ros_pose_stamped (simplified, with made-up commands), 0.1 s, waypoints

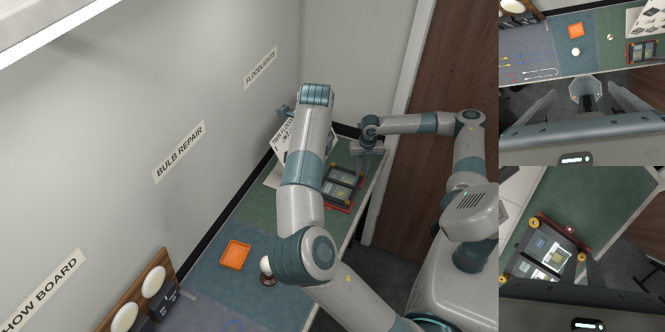R 441 -585 55, 0 0 -100, -88 -48 0, 21. L 460 -7 548, 0 0 -100, 0 -100 0, 128. Base. Camera 208 673 1329, 38 -60 -71, -87 -49 -6
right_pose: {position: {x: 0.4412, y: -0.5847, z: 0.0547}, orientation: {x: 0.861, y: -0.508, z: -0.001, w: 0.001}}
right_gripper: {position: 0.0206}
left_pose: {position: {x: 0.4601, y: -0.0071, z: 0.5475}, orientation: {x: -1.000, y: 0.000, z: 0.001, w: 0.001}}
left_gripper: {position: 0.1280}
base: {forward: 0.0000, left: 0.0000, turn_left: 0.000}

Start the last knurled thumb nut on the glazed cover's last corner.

right_pose: {position: {x: 0.4416, y: -0.5847, z: 0.0549}, orientation: {x: 0.473, y: -0.881, z: -0.002, w: 0.002}}
right_gripper: {position: 0.0134}
left_pose: {position: {x: 0.4603, y: -0.0077, z: 0.5474}, orientation: {x: -1.000, y: 0.000, z: 0.001, w: 0.000}}
base: {forward: -0.0005, left: -0.0003, turn_left: 0.000}
